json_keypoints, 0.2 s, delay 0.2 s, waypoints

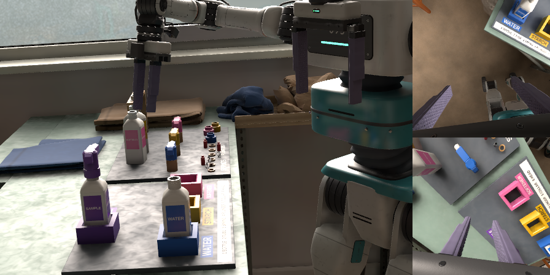R 430 -403 225, 20 3 -98, -11 99 1, 47. L 361 187 333, 0 0 -100, 0 -100 0, 128. Base. Camera 1236 1092 610, -53 -80 -27, -82 57 -6
{"right": {"points": [406.1, -407.1, 342.0, 433.9, -436.3, 224.2, 426.5, -370.1, 224.8]}, "left": {"points": [361.1, 187.2, 453.0, 361.1, 113.0, 333.1, 361.0, 261.0, 332.8]}, "base": [0.0, 0.0, 0.000]}

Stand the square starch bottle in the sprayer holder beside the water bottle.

{"right": {"points": [369.5, -494.9, 350.2, 397.1, -524.7, 232.4, 389.8, -458.5, 232.8]}, "left": {"points": [360.8, 186.8, 453.7, 361.0, 112.8, 333.8, 360.8, 260.8, 333.7]}, "base": [-0.4, 0.1, 0.000]}
